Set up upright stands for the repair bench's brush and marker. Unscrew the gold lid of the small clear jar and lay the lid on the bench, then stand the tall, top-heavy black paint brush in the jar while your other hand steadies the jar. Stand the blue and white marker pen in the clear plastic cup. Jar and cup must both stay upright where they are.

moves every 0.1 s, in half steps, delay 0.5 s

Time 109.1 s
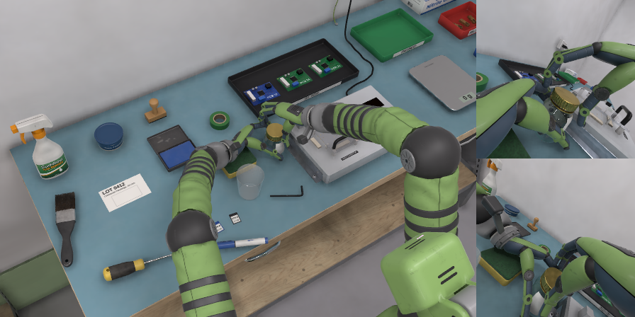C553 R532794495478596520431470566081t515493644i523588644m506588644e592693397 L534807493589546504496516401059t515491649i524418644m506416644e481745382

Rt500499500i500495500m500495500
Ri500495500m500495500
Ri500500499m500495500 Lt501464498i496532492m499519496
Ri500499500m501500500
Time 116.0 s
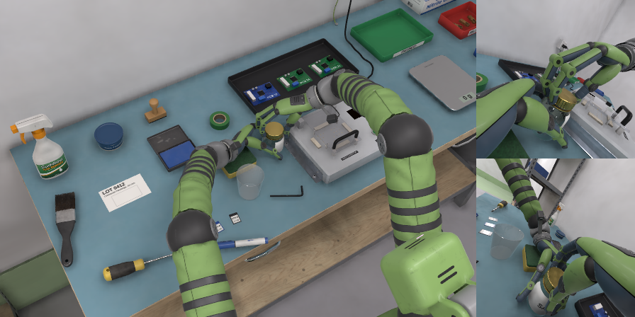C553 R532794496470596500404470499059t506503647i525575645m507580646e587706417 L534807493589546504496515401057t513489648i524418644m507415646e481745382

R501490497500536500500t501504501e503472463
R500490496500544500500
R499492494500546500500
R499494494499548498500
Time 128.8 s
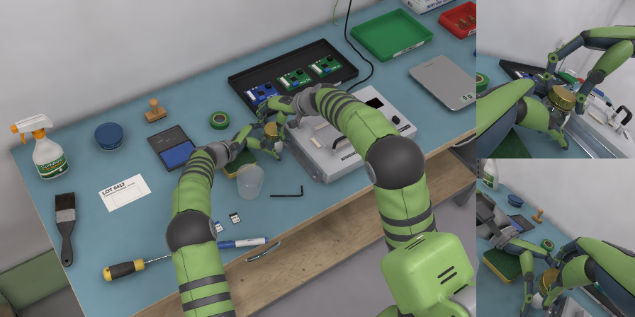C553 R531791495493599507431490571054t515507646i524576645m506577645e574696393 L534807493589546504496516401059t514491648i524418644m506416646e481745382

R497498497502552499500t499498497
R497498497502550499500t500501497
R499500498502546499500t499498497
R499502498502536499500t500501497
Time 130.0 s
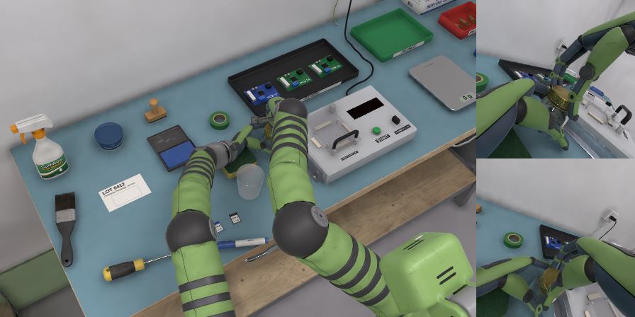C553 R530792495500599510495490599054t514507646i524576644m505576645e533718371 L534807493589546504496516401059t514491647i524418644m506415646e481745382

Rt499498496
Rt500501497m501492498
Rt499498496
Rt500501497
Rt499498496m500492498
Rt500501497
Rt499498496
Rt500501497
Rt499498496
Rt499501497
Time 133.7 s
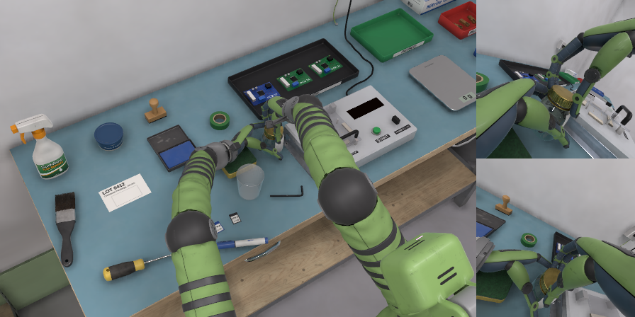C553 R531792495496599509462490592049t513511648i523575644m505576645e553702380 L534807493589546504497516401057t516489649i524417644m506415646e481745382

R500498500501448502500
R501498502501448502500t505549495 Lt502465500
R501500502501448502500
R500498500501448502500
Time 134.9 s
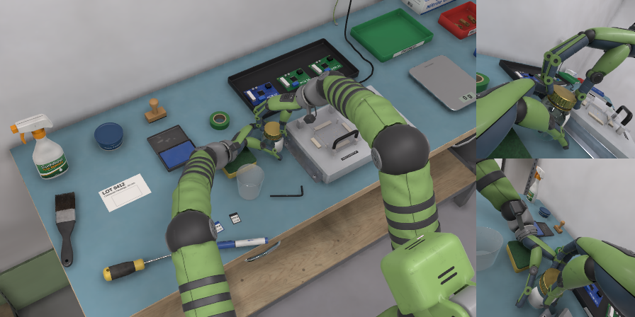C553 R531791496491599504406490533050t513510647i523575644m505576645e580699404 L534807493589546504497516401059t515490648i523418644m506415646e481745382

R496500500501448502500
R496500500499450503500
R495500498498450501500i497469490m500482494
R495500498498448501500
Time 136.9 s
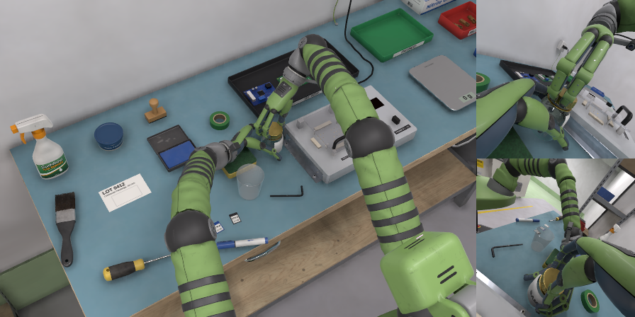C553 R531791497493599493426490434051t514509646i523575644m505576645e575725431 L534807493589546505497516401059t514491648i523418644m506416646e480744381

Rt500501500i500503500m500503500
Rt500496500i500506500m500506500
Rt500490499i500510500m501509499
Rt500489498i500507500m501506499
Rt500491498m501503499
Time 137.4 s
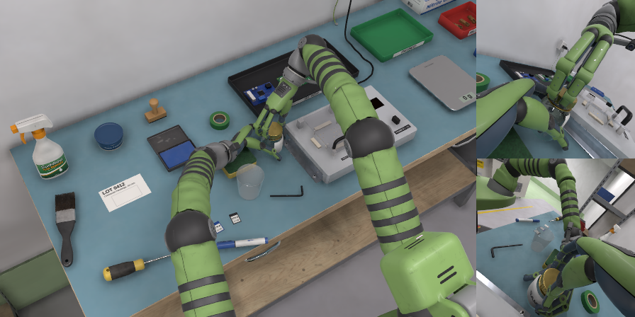C553 R531791497493599493426490434057t515505646i523577644m505577645e575725431 L534807493589546505497516401059t514491648i524418644m506416646e480744381

Rt500498499i500500499
Rt500502500
hold
hold
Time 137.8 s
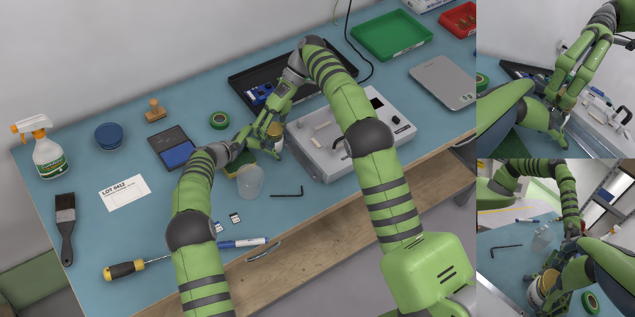C553 R531791497492599493426489433072t515498645i523585644m505585645e575725431 L534807493589546504497516401059t514491648i524418644m506415646e480744381

hold
hold
R501496497502508499500
R501494497502520499500
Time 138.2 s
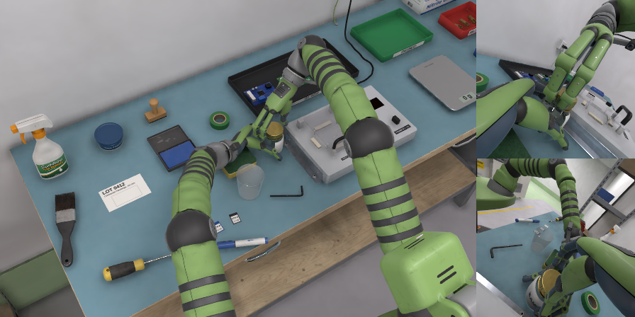C553 R531791497492599492426489433077t515494644i523586644m506587644e575725431 L534807493589546504496516401059t514491648i524418644m506415646e481744381

R502494495500532500500
R502496495500542500500
R502498495500546500500
R500498496500548500500 Lt504465500
R502498495500550500500
R500498496500550500500
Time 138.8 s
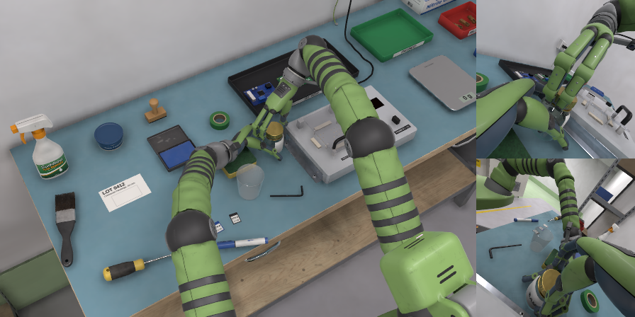C553 R531791497492599493424490436076t515495644i523586643m506587644e575724430 L534807493589546504496516401059t514491648i524418644m506415646e481744381

R502498495502550499500 Lt504465498
R502496495502550499500
R502496495502550499500
R499496494501550502500 Lt503465499
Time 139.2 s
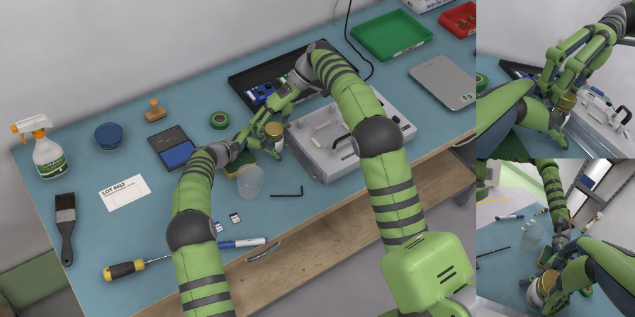C553 R531791497491599495411490456076t515495644i523586643m506587644e577716425 L534807493589546504496516401058t514490648i524418644m506416646e481745382

R500498496501550502500
R499498494500550500500
R500498496502550499500
R499498494502550499500
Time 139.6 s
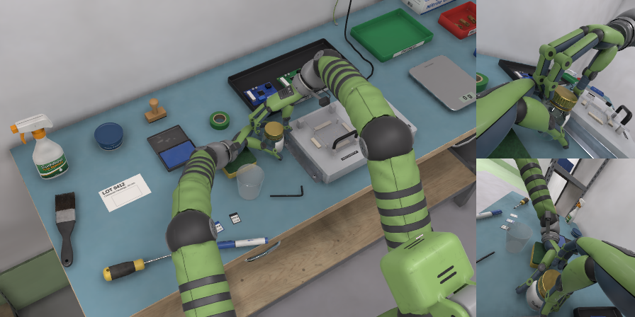C553 R531791496490599498402490483076t515495644i523586643m506587644e579709418 L534807493589546504496516401058t515490648i524418644m506415646e481745382

R500498496502550499500
R500498496500550500500
R500498496500550500500
R500498496500550500500m500500499
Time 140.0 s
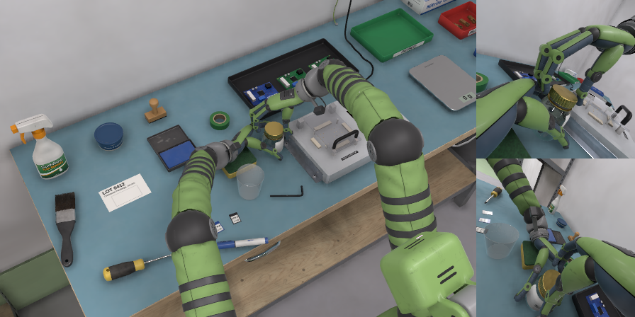C553 R531791496489599501401489511076t515495644i523586643m506586644e581703411 L534807493589546504496516401058t515490648i524418644m506416646e481745382

R500498496502550499500
R497498495502550499500
R497498495502550499500m500500501
R498498496500550500500
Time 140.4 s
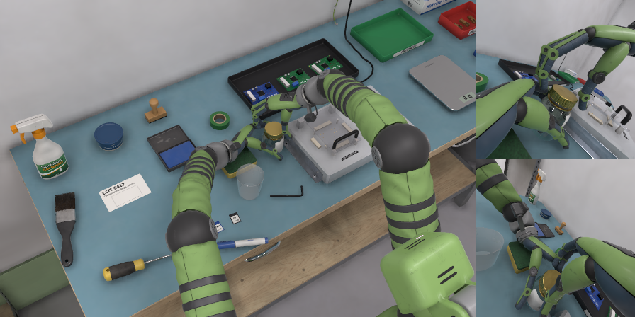C553 R531791496490599504408489537076t515495644i523586643m506586644e581699403 L534807493589546504496516401058t515490648i524418644m506415646e481745382

R498498496499550498500
R498498496499550498500i500501501
R498498496501550497500
R498498496502550499500
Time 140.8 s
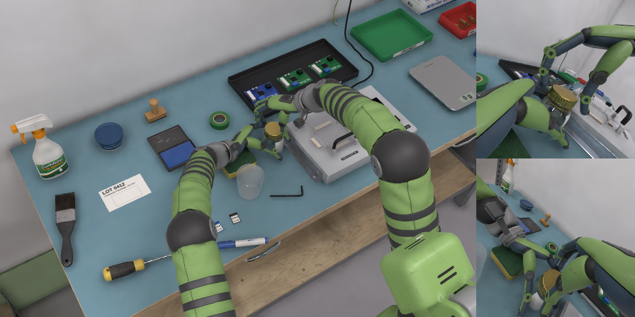C553 R531791496491599506422489561076t515495644i523586643m506586643e578696396 L534807493589546504496516401058t515489648i524418644m506415646e481745382

R497498497502550499500e394544445
R497498497502550499500
R497498497502550499500
R497500497502548499500
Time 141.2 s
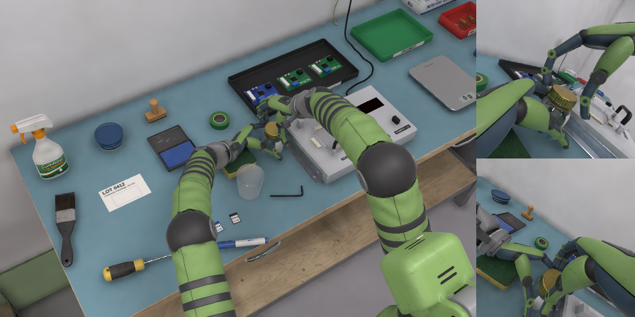C553 R531791496493599508442490581076t515495644i523586644m506586644e569696389 L534807493589546504496516401058t515489648i524418644m506415646e481745382

R497502497502544499500
R498502496500536500500
R499502498500524500500
hold
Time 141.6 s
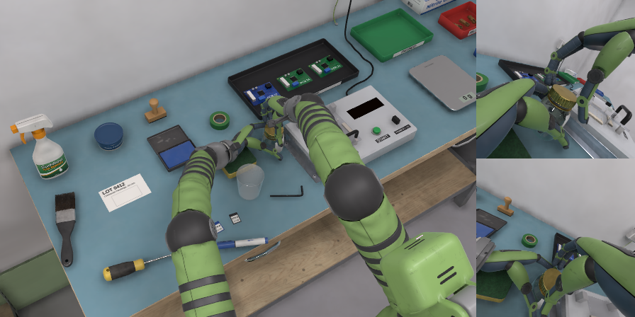C553 R531791495496599509467490594076t515495644i523587644m506586644e554702380 L534807493589546504496516401058t515489648i524418644m506415646e481745382

Lt502465499
hold
hold
R502500499
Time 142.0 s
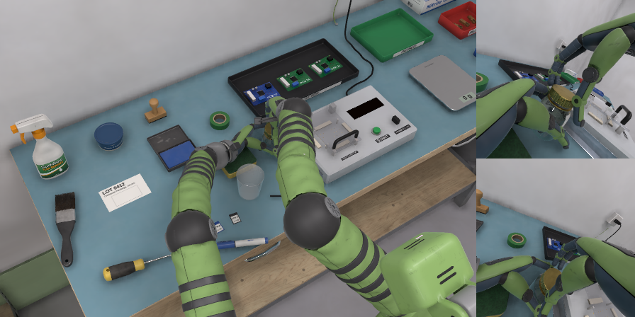C553 R530792495499599511491489599076t515495644i523587644m506586644e536715372 L534807493589546504496516401058t515489648i524418644m506415646e481745382

R504502498t500503501i500497500m500497500e492512502
Rt500505501i500495500m500495500e490512502
R501502497m500495500
Rt500504501i500495500m500495500
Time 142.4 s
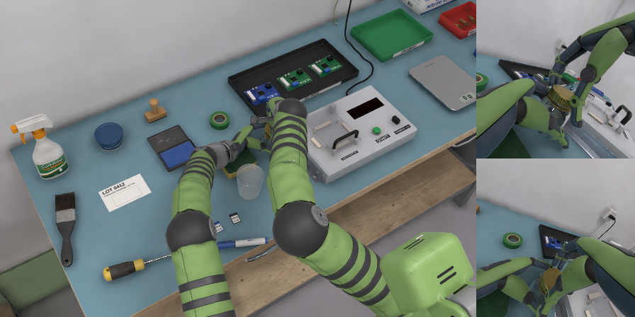C553 R530792495499599510496490599076t515495644i523587644m506586644e533718371 L534807493589546504496516401057t515489649i524418644m506415646e481745382

Rt500499500i500494500m500495500
Rm500494500
Ri500494499m500494499
Ri500494500m500500499
Ri500498500
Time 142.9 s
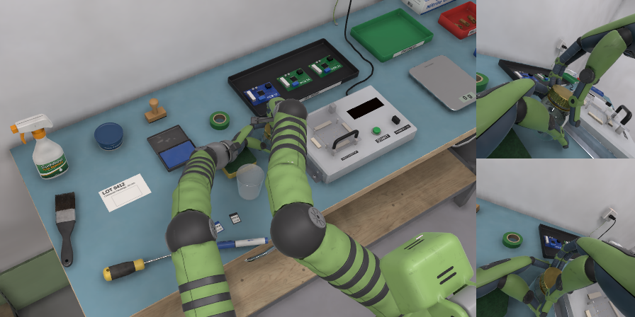C553 R530792495499599510496489599068t515499645i523583644m506582644e532719371 L534807493589546504496516401057t515489649i524418644m506415646e481745382

Rt501517503i499490497m500494498
Rt501536504i498479494m500487497
Rt502550501i497470489m500482495
Ri497470490
R502500499500490500500t502546499i496467489m500479494
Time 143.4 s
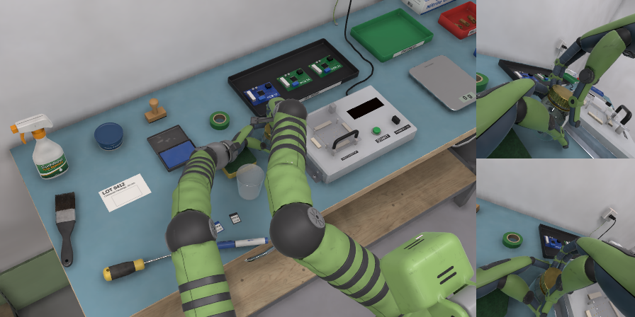C553 R530793495499599511496489599063t515497645i524575644m506577644e532719371 L534807493589546504496516401057t515489649i524418644m506415646e481745382

R504500498500480500500i496467488
R504498500500468500500
R504498498500458500500e594420543
R504498498500452500500
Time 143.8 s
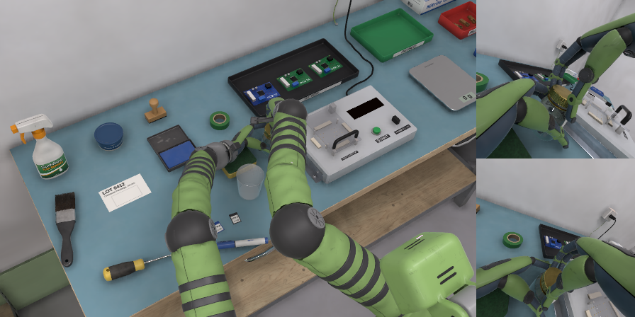C553 R530792495499599510496490599053t514507647i524574644m506576644e532719371 L534807493589546504496516401057t515489649i524418644m506415646e481745382

R504500498498450501500
R504498498498448501500
R504498500498448501500t504540496m499479493
R503498501498448501500
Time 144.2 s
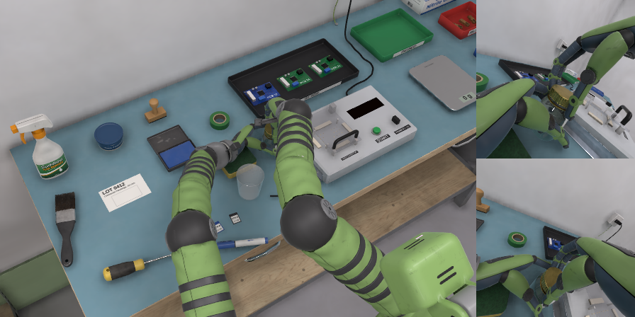C553 R530792495498599511485489598048t514512649i524574644m506575644e537714373 L534807493589546504496516401057t515489649i523418644m506416646e481745382

R503498501498448501500
R503500501498448501500
R503500501500448500500
R503500501500448500500t504544499i496468489m500480494
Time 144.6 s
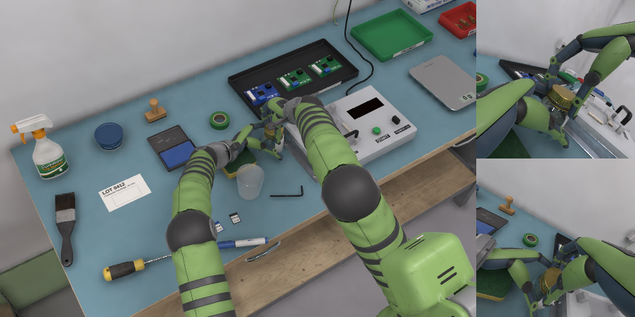C553 R530792495496599510459489590048t514512649i524574644m506575644e554702381 L534807493589546504496516401057t515489649i523418644m506416646e481745382

R501500502500448500500
R501500502498448501500
R500500500498448501500
R500500500498448501500 Lt501466498
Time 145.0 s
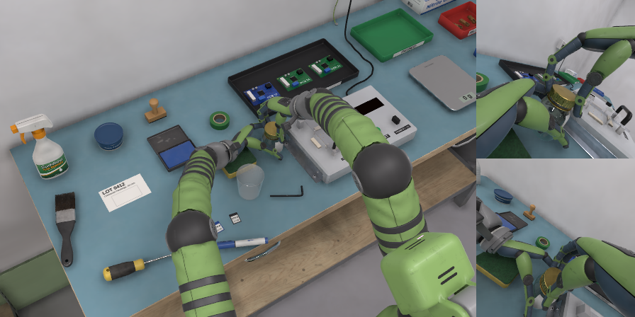C553 R531792496493599508435490575053t514507647i524574644m506575644e569697390 L534807493589546504497516401057t515489649i523418644m506416646e481745382

R500500500500448500500
R500500500500448500500
R500500500498448501500
R500500500498448501500
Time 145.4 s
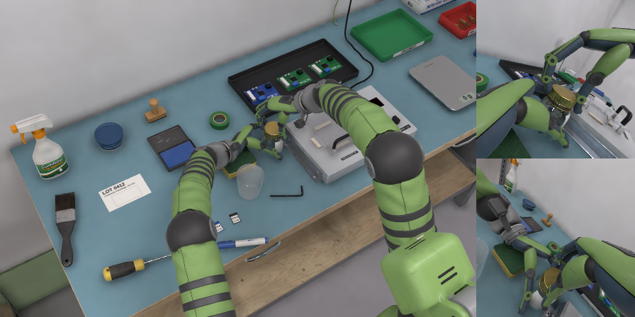C553 R531792496491599506416490553052t515507647i524574644m506575644e576697397 L534807493589546504497516401057t515489649i523418644m506416646e481745382

R500500500498448501500
R498498501498448501500
R497496499499448498500
R497492499499448498500
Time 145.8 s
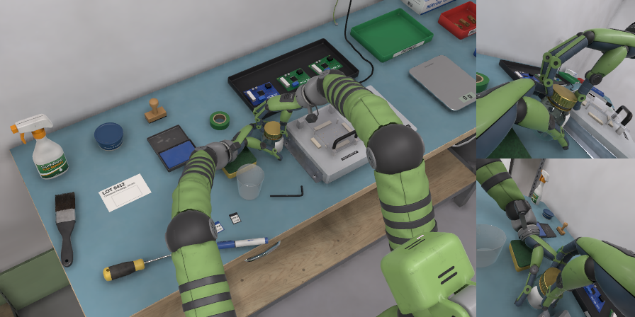C553 R531792496490599504404489527052t515507647i524574644m506575645e579700405 L534807493589546504497516401059t514490648i523418644m506416646e481745382

R497490499499448498500
R497490499498448501500
R497488499498448501500
R499494498498448501500
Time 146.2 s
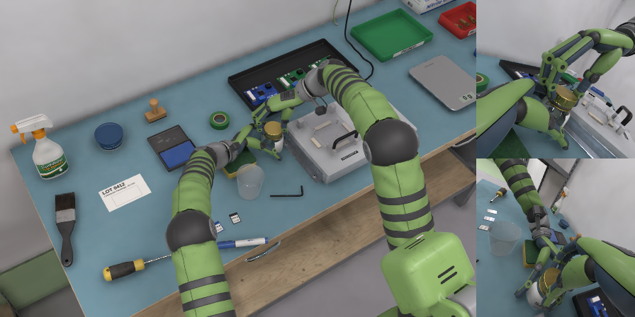C553 R531792496489599500401489499052t515507647i524574644m506575645e579705412 L534807493589546504497516401059t514490648i523418644m506415646e481744382

R497498499499450498500
R497500499499450498500
R497500499499450498500t502543499m500480493
R498500496497454499500
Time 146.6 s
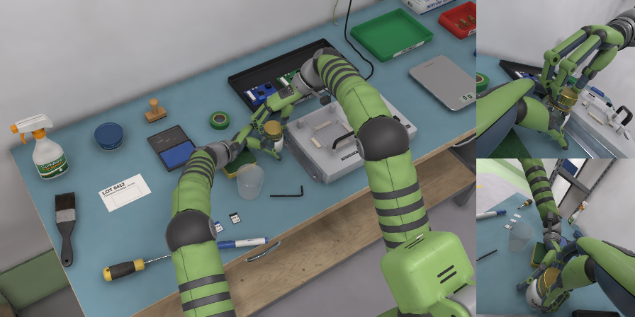C553 R531791497490599498405489471052t515507647i524574644m506575645e578711419 L534807493589546504497516401059t514490648i523418644m506415646e480744381

R498500496497462499500
R498500496500476500500
R498502496500488500500
hold
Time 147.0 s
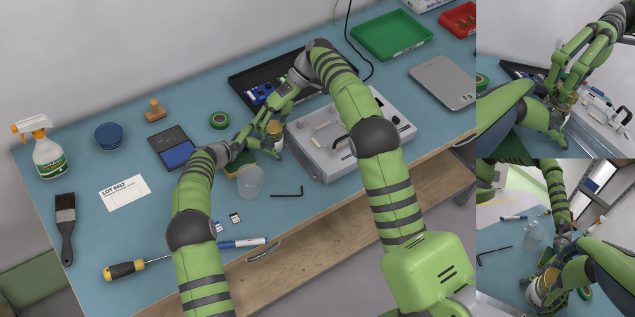C553 R531790497491599495417490446052t515507647i524574644m506575645e576719426 L534807493589546504497516401059t513490648i524418644m506415646e480744382

R498500496499498498500
hold
hold
R498500496
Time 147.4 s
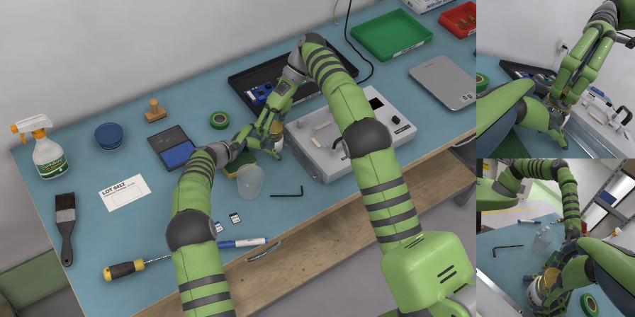C553 R531790497492599493429489430052t514507647i524574644m506575645e574726431 L534807493589546504497516401059t514490648i524418644m506415646e480744381

R498488496
R498468496 Lt504465499
R500448491500506500500 Lt502482501i498516498m500509499
R505436482501516497500 Lt499500500i500501500m500500501
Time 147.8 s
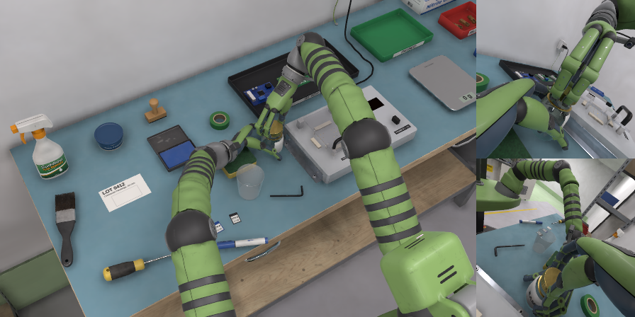C553 R531790497492599493430490429052t514507647i524574644m506575645e574727432 L534807493589546504497516401059t513490648i524418644m506415646e480744381

R508440474502528495500t504542499 Lt499501500i500499500m500499500
R511452466502538495500 Lt499501500i500499500m500499500
R513466461501542493500 Lt500501500i500499500m500498499
R514480458501546493500 Lt500501500i500499500m500498500
R516490458501546493500 L491490500t501512497i500493499m500493498
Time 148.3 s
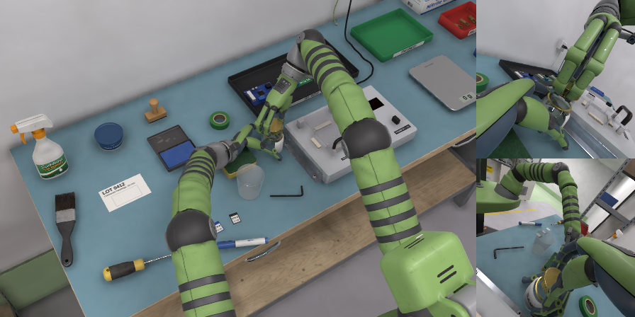C553 R531787497493599493430489430052t514507647i524574644m506575645e574726431 L534807493589546504496516401059t514491648i524418644m506415646e481744382

R516500458503546492500 L472476506t501520495i499487499m500491498
R516508458503546492500 L451460514t501516496i499491500m500495499
R514516458503546492500 L434446519t501507498i500498500m500499499
R514524458501546493500 L423440515501494502500t500497500i500505500m500505500
